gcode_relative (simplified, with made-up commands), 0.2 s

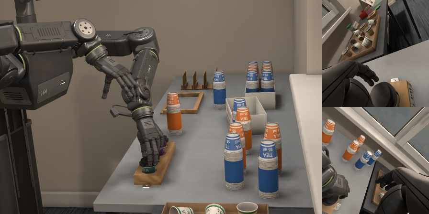R 471 -205 274, 0 0 -100, 100 0 0, 81, tips 13 -10 103, 18 89 104, 3 90 105, -11 90 102, -24 88 86. L 514 -146 71, 0 0 -100, -68 73 0, 52, tips 12 -7 105, 20 -72 105, 5 -72 105, -8 -35 54, -19 -34 48. Base. Camera 1116 -1492 653, -36 89 -28, 93 36 -7

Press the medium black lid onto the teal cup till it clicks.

T2 G91 G1 X-3.4 Y5.0 Z22.1 A0.0 B0.0 C0.0 S59.1
T2 M100 (thumb) -0.1 4.6 -0.6
T2 M100 (index) 0.0 -5.0 0.5
T2 M100 (middle) 0.0 -4.4 0.5
